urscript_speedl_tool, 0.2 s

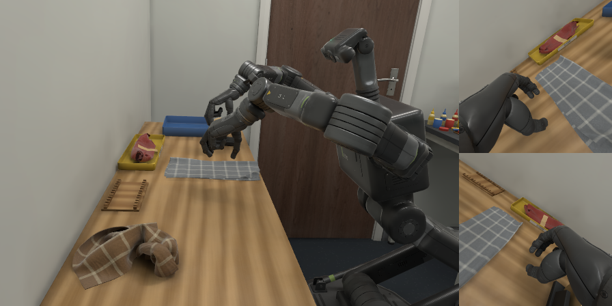R -19 322 1267, -3 98 -22, -98 -7 -20, 23, tips 15 28 124, 24 65 125, 6 66 125, -10 40 66, -22 39 59. L -3 333 996, -1 98 22, 99 5 -15, 50, tips 15 -14 124, 23 -79 125, 6 -80 125, -10 -40 66, -22 -39 60. Base. Camera 1231, 2 32 95, 100 -6 0

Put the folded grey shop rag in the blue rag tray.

speedl(in_tool([0.009, 0.002, 0.008, 0.00, -0.02, 0.00]), a=5) # right
rq_move(194) # right
set_thumb([0.000, -0.005, 0.000]) # right
set_index([0.000, 0.008, 0.000]) # right
set_middle([-0.001, 0.007, 0.001]) # right
set_ring([0.000, 0.000, 0.000]) # right
set_little([0.000, 0.000, 0.000]) # right
speedl(in_tool([0.000, 0.000, 0.000, 0.00, 0.00, 0.00]), a=5) # left
rq_move(121) # left
set_thumb([0.000, 0.000, 0.000]) # left
set_index([0.000, 0.000, 0.000]) # left
set_middle([0.000, 0.000, 0.000]) # left
set_ring([0.000, 0.000, 0.000]) # left
set_little([0.000, 0.000, 0.000]) # left
set_base([0.000, 0.000, 0.00])
